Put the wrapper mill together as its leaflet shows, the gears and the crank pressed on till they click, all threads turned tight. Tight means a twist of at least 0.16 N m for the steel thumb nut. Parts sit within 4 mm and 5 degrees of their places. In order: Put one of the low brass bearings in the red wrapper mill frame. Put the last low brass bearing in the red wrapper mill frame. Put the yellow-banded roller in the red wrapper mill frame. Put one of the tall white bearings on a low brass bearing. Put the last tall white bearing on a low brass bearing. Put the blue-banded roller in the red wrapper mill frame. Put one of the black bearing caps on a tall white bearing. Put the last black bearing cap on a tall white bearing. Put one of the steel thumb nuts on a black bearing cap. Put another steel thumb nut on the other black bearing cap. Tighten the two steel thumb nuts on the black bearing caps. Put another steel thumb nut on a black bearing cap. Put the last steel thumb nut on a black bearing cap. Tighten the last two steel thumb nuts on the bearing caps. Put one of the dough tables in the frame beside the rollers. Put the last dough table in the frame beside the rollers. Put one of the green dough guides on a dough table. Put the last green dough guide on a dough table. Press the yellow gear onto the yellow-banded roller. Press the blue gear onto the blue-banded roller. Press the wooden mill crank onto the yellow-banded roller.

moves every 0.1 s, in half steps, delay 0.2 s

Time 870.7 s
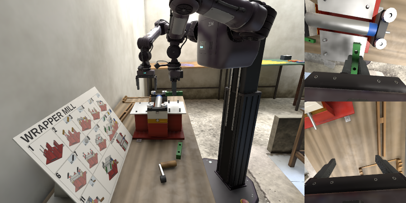C520 R492579516500600500403500525110e524479575 L530572461500600500506500600017e531472394

L500520498
hold
hold
hold
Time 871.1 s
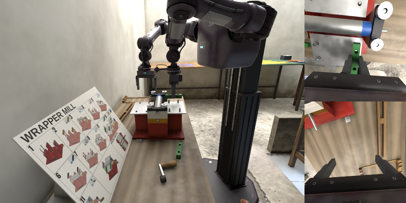C520 R492579516500600500403500525110e524479575 L530576462500600501508499600017e530474395

hold
hold
R501498494 L503500495
hold
R503498497
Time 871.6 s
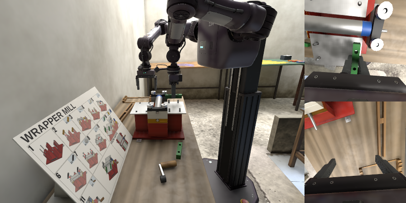C520 R492579515500600500403500525110e523479575 L530576462500600501508499600017e530474395

hold
hold
hold
L502502499
L502506500498500501500
